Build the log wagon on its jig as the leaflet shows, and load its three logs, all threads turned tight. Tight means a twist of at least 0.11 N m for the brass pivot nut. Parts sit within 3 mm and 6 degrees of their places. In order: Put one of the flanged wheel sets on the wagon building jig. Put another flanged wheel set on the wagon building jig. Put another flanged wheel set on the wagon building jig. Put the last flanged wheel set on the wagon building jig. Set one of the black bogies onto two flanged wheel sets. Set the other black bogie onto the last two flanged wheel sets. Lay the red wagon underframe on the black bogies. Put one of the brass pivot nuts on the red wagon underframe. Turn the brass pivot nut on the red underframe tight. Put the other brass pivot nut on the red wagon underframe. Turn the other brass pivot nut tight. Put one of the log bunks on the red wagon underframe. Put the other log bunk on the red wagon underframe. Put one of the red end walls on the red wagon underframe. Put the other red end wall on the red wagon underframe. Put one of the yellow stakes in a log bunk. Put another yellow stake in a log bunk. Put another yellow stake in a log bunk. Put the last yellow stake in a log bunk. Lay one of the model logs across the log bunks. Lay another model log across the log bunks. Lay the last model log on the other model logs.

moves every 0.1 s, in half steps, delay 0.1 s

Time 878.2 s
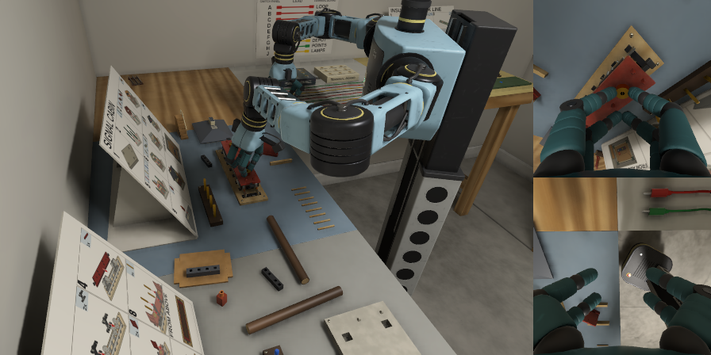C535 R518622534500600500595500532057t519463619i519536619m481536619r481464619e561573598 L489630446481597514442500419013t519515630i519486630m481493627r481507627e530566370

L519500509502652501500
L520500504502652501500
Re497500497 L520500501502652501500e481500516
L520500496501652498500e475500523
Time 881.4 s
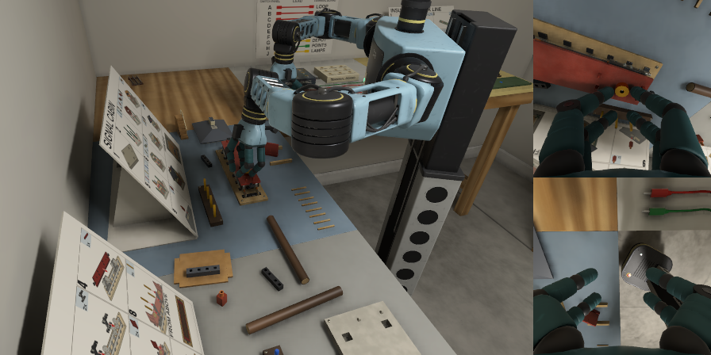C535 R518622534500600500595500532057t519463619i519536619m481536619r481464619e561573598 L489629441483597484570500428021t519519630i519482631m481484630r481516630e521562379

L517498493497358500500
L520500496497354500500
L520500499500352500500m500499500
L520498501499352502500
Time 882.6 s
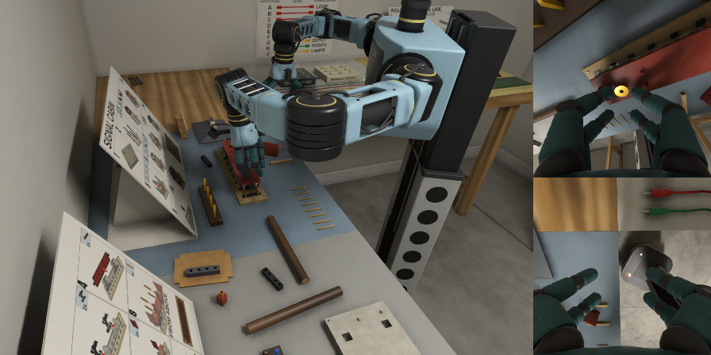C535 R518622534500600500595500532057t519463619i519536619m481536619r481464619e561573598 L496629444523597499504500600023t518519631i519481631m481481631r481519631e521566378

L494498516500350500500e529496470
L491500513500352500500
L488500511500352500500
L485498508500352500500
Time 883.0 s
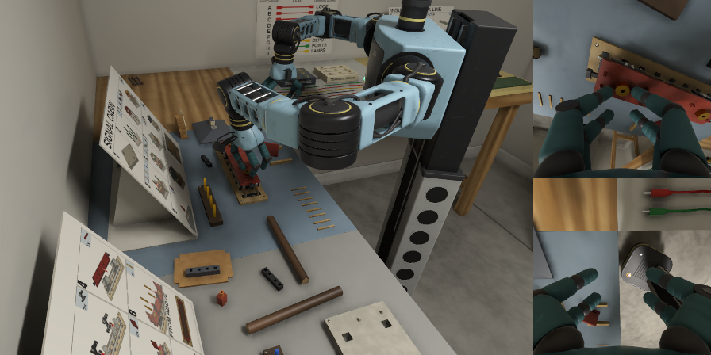C535 R519622534500600500595500532057t519463619i519536619m481536619r481464619e561573598 L495629447516597516429500570023t518519631i519481631m481481631r481519631e526565373

L485500505500352500500
L483500501502352501500
L484500497502352501500e512496489
L484498494502350501500e504494495
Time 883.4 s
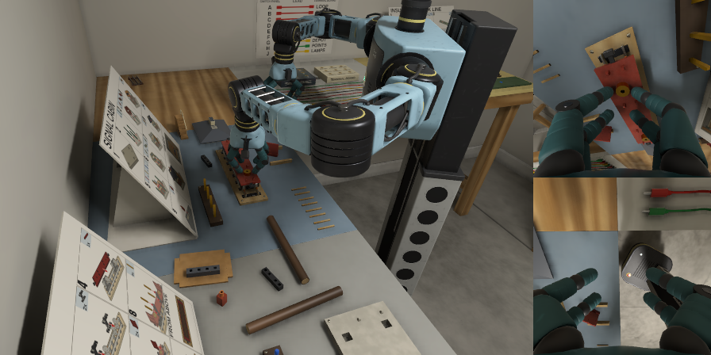C535 R518622534500600500595500532057t519463619i519536619m481536619r481464619e561573598 L492629448499597523400500496023t518519631i519481631m481481631r481519631e530566369

L487498491500350500500e495490503
L489498488500352500500e484494515
L492498488500364500500e480498517
L495498488502378501500e479498521
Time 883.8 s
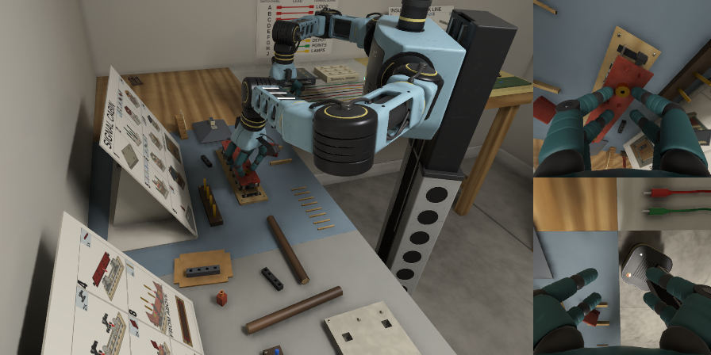C535 R519622534500600500595500532057t519463619i519536619m481536619r481464619e561573598 L489629447482597515436500423023t518519631i519481631m481481631r481519631e530565369

L499502489502402501500
L501504490499426502500
L501504493499454502500
hold
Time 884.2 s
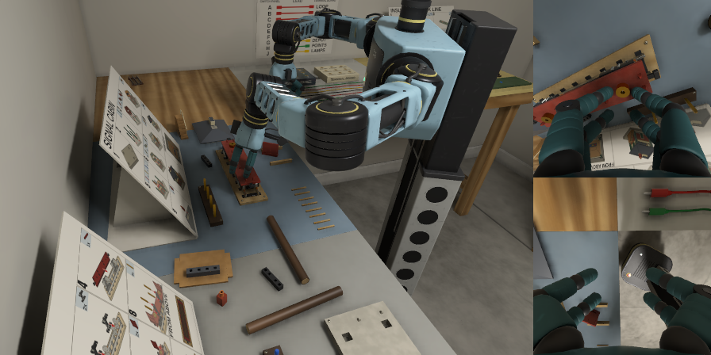C535 R518622534500600500595500532057t519463619i519536619m481536619r481464619e561573598 L488629445476597503490500401023t518519631i519481631m481481631r481519631e527565372

hold
hold
hold
Lt501500500
L502500501500502500500t501495500i500504501m500505500r500495500
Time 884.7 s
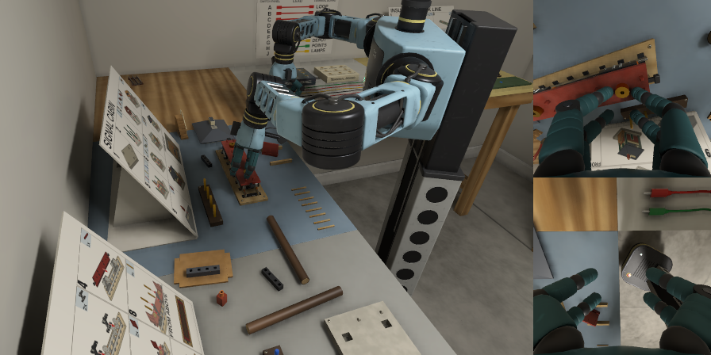C535 R518622534500600500595500532057t519463619i519536619m481536619r481464619e561573598 L488630444476597500500500400023t518519631i519481631m481481631r481519631e526565373

L502502501501506498500
L502502501501516498500t500496500i500504500
L502502504501526498500t500497499i500503499m500503499r500496499
L503502505502546501500t500494498i500508497m500507497r500492497
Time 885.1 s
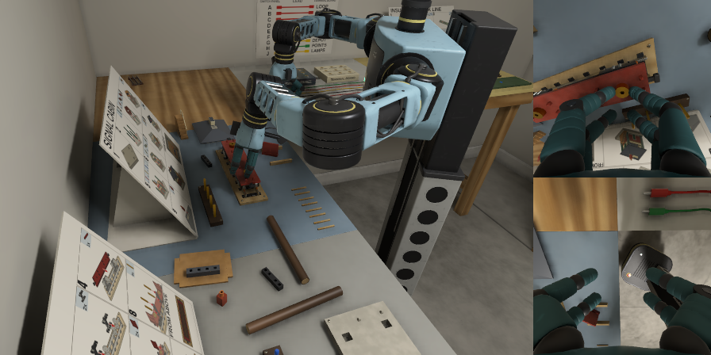C535 R519622534500600500595500532057t519463619i519536619m481536619r481464619e561573598 L488629444477597501496500400016t519516632i519484631m481485631r481515631e527565373

L502502510502568501500t500495498i500507497m500506497r500494497
L505502512502594501500t500495498m500505498r500495498
L508502515502620501500i500506498m500502500e519498484
L512500513502638501500i500507498m500502500r500498500e516496487
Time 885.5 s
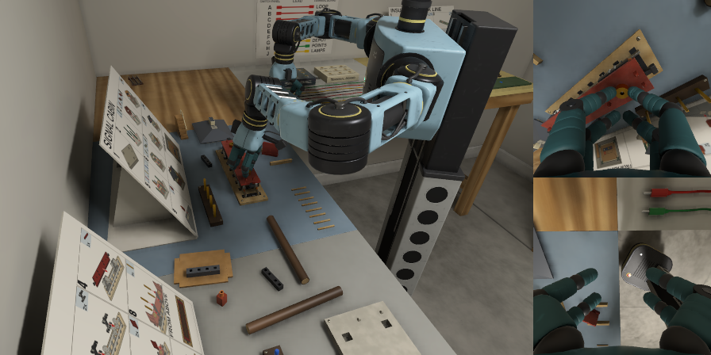C535 R519622534500600500595500532057t519463619i519536619m481536619r481464619e561573598 L489630446479597510458500409014t519514630i519485630m481491628r481508629e528565371

L515500513502648501500t499494499i500508498m500502500r500498500
L518500510503652500500
L520500507503654500500t499495499i500507498
L520500504503654500500t500496499i500505498m500499500r500501500
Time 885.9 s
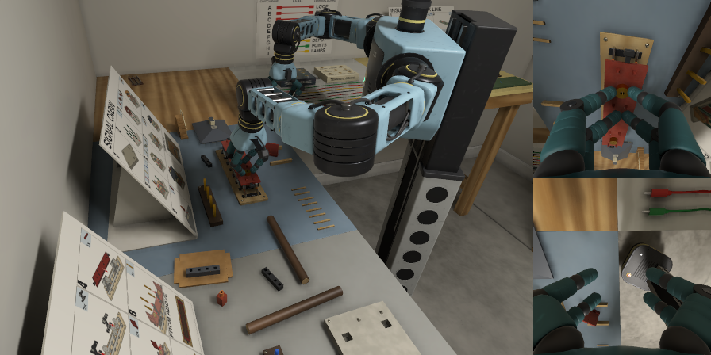C535 R518622534500600500595500532057t519463619i519536619m481536619r481464619e561573598 L491630448493597521406500467013t519514631i519485631m481492629r481507629e531565369

L521500500503654500500t500497499i500504499m500497501r500503501e480504517
L520500496503654500500t500498499i500503499m500496501r500504501e474500527
L521500491503654500500i500502499m500496501e471500528
L518500489503654500500t500499500m500497501r500503501e468498533
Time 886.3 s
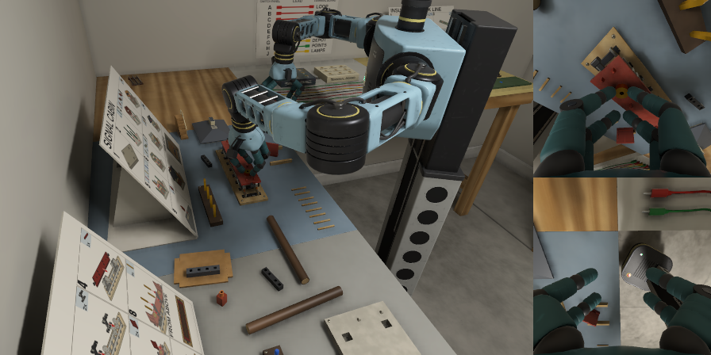C535 R518622534500600500595500532057t519463619i519536619m481536619r481464619e561573598 L494630447511597520413500549014t519514631i519484631m481490629r481510630e528566371

L513500485501652498500i500503499m500499501r500501501e468498533
L510500482501652498500t500497499i500506498m500502499r500498499e466500539
L506500481500652500500t500496499m500503499r500497499e470500535
L503500481500652500500t500497499m500502499r500498499e474496533
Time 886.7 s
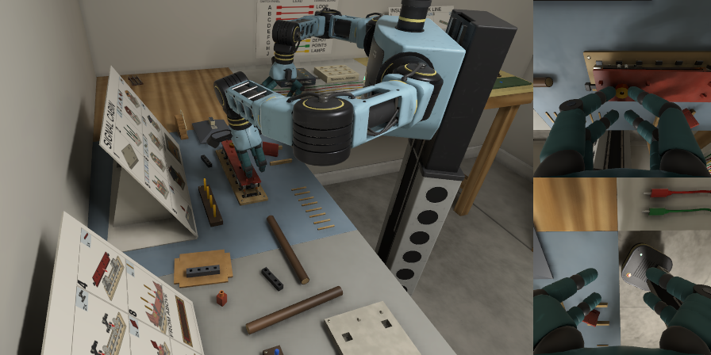C535 R518622534500600500595500532057t519463619i519536619m481536619r481464619e561573598 L496630445523597505479500598014t519514631i519484631m481489630r481510630e523565376

L499500480500652500500i500505499e478494529
L494500482500652500500e482496524
L490500484498652499500i500504499m500499500r500501500e486494519
L488502487498652499500e490490515
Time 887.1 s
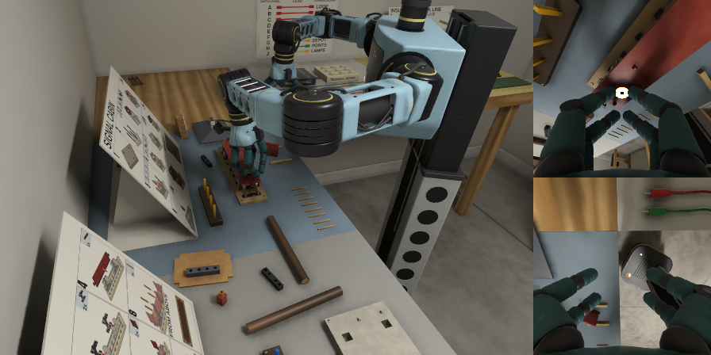C535 R518622535500600500595500532057t519463619i519536619m481536619r481464619e561573598 L496630442518597486560500580014t519515631i519484631m481490629r481509629e520565381

L485502490498652499500
L485500493500652500500
L484502497500652500500i500505498m500501500r500499500
L483502501500652500500t499496499i500506498m500502500
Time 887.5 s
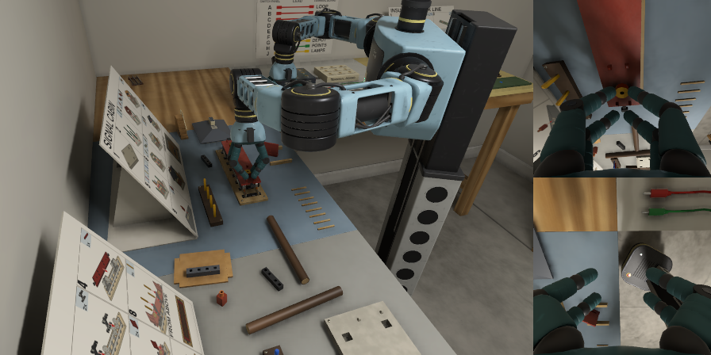C535 R519622535500600500595500532057t519463619i519536619m481536619r481464619e561573598 L493630440502597477600500509014t519515631i519484631m481489629r481510629e519563382

L483502504500652500500r500498500
L485500508500644500500e519490474
L489500509500628500500i500505498
L492500509500604500500t500498499i500503499r500501500
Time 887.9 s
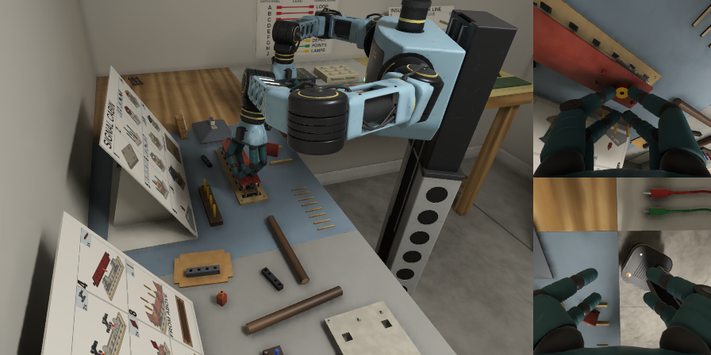C535 R519622535500600500595500532057t519463619i519536619m481536619r481464619e561573598 L490630441484597483574500433014t519514631i519485631m481491629r481508629e521563379

L496500507500576500500t501500500i500501500r500501500
L499500504500546500500t500502500i500498500m500497500r500503500
L502498501500520500500t500504500i500496500m500495500r500505500
L501496498500496500500
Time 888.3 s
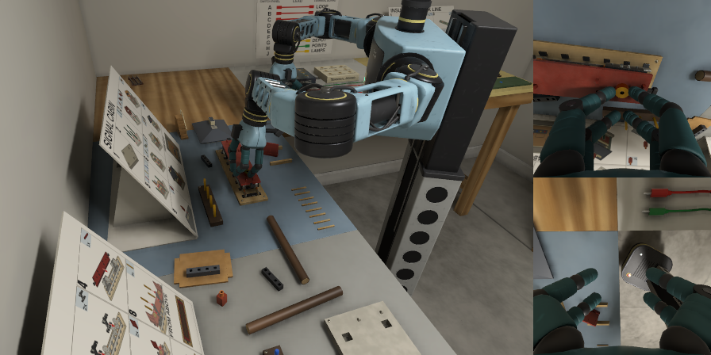C535 R518622534500600500595500532057t519463619i519536619m481536619r481464619e561573598 L489630442479597491540500409017t519516631i519483631m481490629r481510629e524562376

L503494497500474500500
L505494494499450502500i500499500m500496501r500504501
L508496491499424502500m500496501r500505501
L511498491499400502500m500496501r500505501
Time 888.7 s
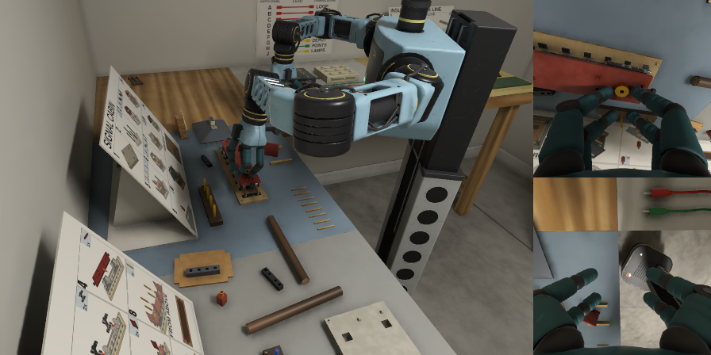C535 R518622534500600500595500532057t519463619i519536619m481536619r481464619e561573598 L489629442480597487554500416022t519519631i519481631m481485630r481514630e523562377

L513498491500378500500m500497501r500504501
L517498493500364500500e479504527
L518500494500356500500m500498501e483500522
L520498499499352502500
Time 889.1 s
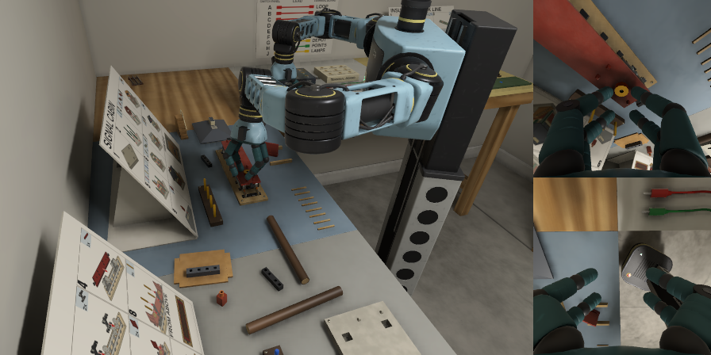C535 R518622534500600500595500532057t519463619i519536619m481536619r481464619e561573598 L491629440493597478595500468022t519519631i519481631m481482631r481519631e520563380

L520498501499352502500
L520498504497352500500
L519500509498352499500
L516500512500352500500
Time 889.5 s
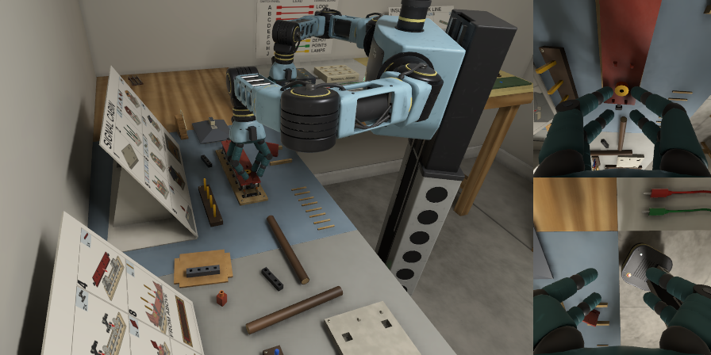C535 R518622534500600500595500532057t519463619i519536619m481536619r481464619e561573598 L495629440511597479588500547022t519519631i519481631m481481631r481519631e519563382

L512500513500352500500e513504482
L511500515500350500500
L507498517498350499500
L503498518498350499500
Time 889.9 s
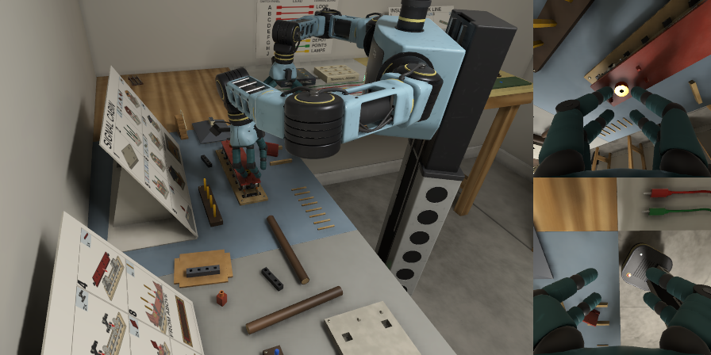C535 R518622534500600500595500532057t519463619i519536619m481536619r481464619e561573598 L497629443523597495524500597022t519519631i519481631m481481631r481519631e520565380

L500498518500352500500
L494500516500352500500
L493500515500352500500e532498467
L490500512500352500500e530496468
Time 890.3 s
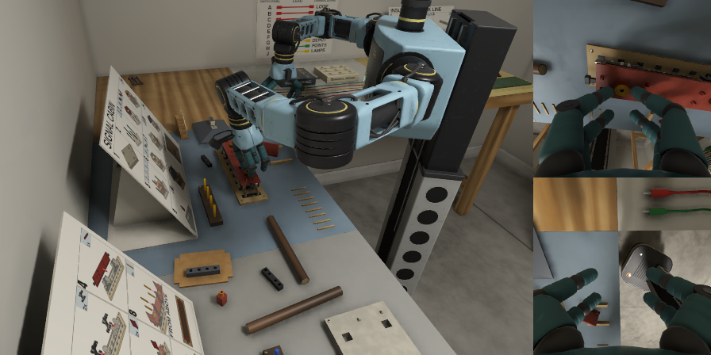C535 R518622534500600500595500532057t519463619i519536619m481536619r481464619e561573598 L496629446520597513445500584022t519519631i519481631m481481631r481519631e524566375

L487498509500352500500e528494474
L485498505500352500500e524494478
L485498503500350500500
L484498500501350498500
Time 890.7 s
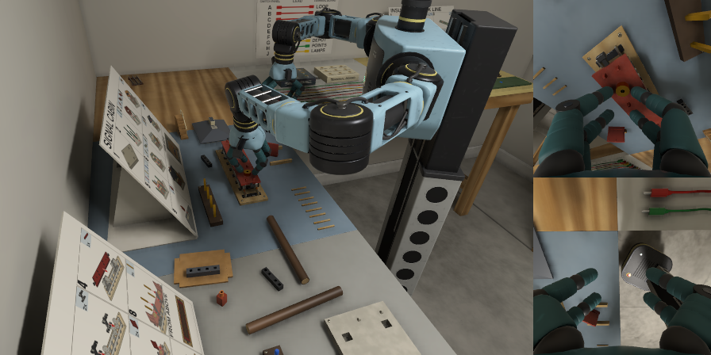C535 R519622534500600500595500532057t519463619i519536619m481536619r481464619e561573598 L493629448503597523401500516022t519519631i519481631m481481631r481519631e529565370

L484500497500352500500
L485500493500352500500
L488500490500352500500
L491498487502358501500e485496514
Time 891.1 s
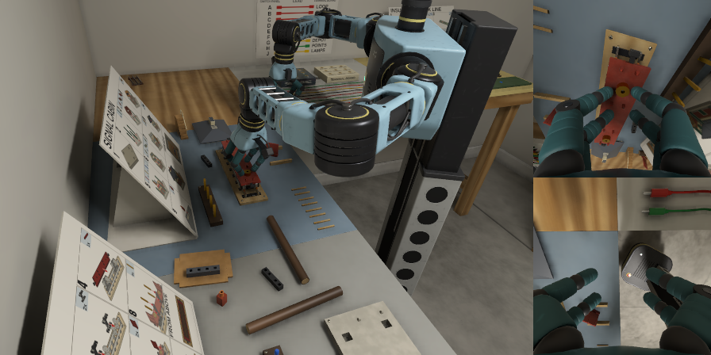C535 R518622534500600500595500532057t519463619i519536619m481536619r481464619e561573598 L490629447486597518421500438022t519519631i519481631m481481631r481519631e531565369

L493498486502368501500e480492520
L498500487499390502500
L499502489499412502500
L501502493500440500500
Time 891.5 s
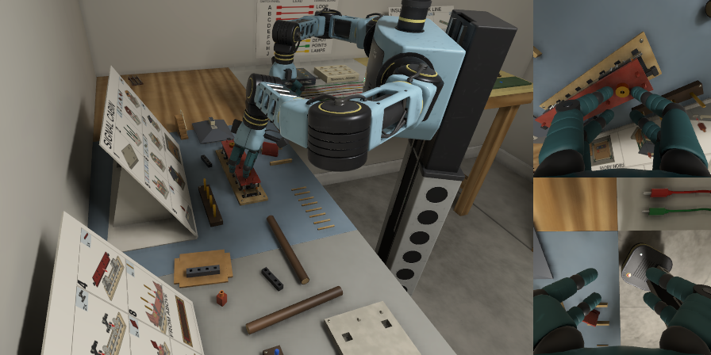C535 R519622534500600500595500532057t519463619i519536619m481536619r481464619e561573598 L489629445477597505480500402022t519519631i519481631m481481631r481519631e528564371

L501502496500466500500
hold
hold
hold
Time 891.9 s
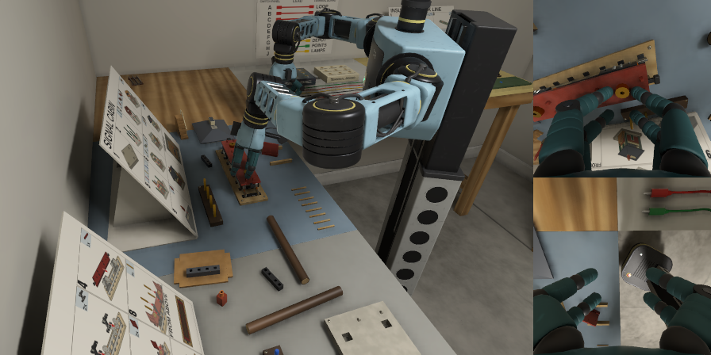C535 R518622534500600500595500532057t519463619i519536619m481536619r481464619e561573598 L488630444476597500500500400022t519519631i519481631m481481631r481519631e527564373

hold
L500500500500504500500t500496500i500504500m500505500r500496500
L499502502500510500500
L500502503502522501500t500496500i500504500r500496500
L500502506502534501500t500499499i500502499m500503498r500498499
L502502507502556501500t500496498i500507497m500507497r500494497
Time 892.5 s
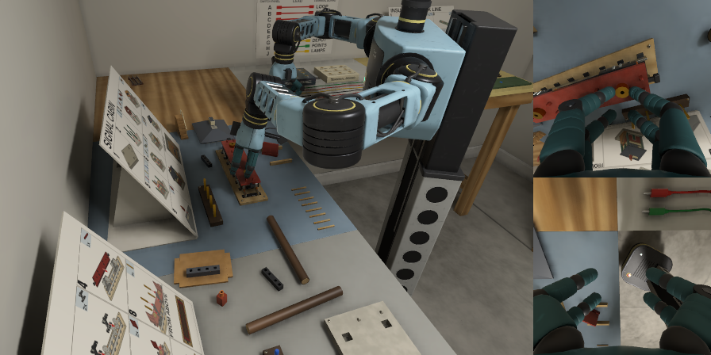C535 R519622534500600500595500532057t519463619i519536619m481536619r481464619e561573598 L488630444477597501496500400016t519516631i519484631m481485631r481516631e527564372

L504502511500580500500t500493497i500511495m500511495r500489495
L508500512500608500500r500490496e519500482
L511500515500630500500t499493498i500510497e517498483
L514500512502644501500e515496489
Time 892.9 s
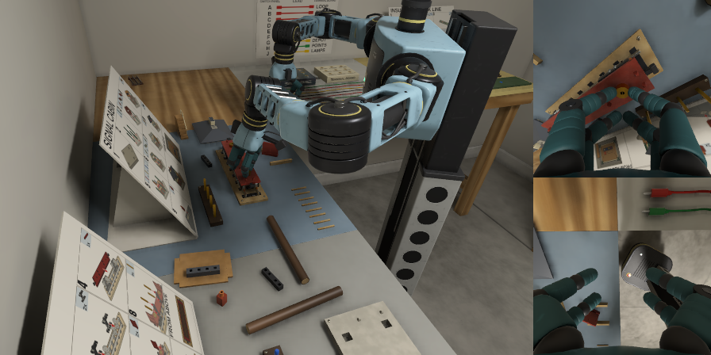C535 R518622534500600500595500532057t519463619i519536619m481536619r481464619e561573598 L489630446479597510458500409013t519515630i519486630m481493627r481507627e529565370

L516500512502650501500m500503499
L519500509503652500500
L520500504503652500500
L520500501503652500500
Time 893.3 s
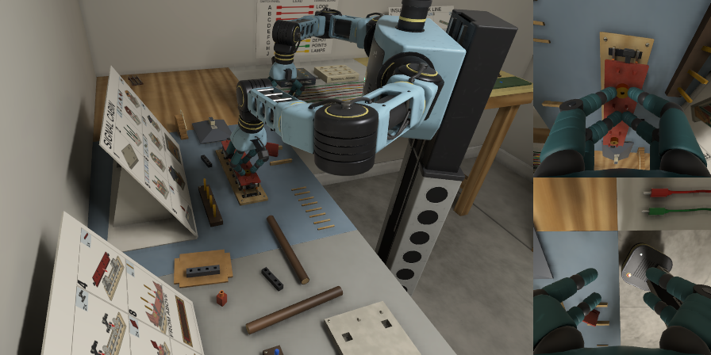C535 R519622534500600500595500532057t519463619i519536619m481536619r481464619e561573598 L491630448493597522405500468013t518515630i519486630m481494627r481507627e530565369

L521500497503652500500
L519500493502652501500e471498530
L518500489502652501500
L515500486500652500500
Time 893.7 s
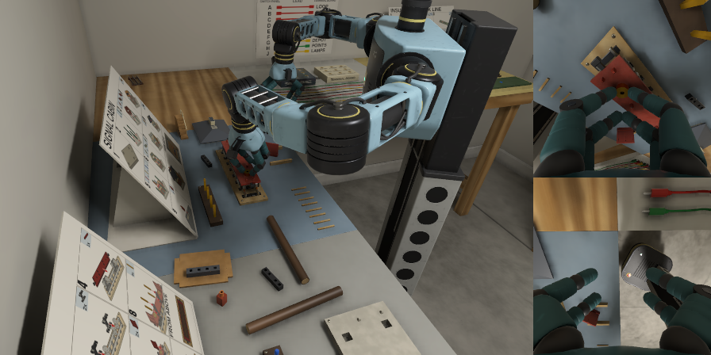C535 R518622534500600500595500532057t519463619i519536619m481536619r481464619e561573598 L494630448512597520413500549013t518514630i519485630m481494627r481507627e528566372

L513500485500654500500
L509500484500654500500
L506500481501654498500e470492538
L501500480501652498500e475490532
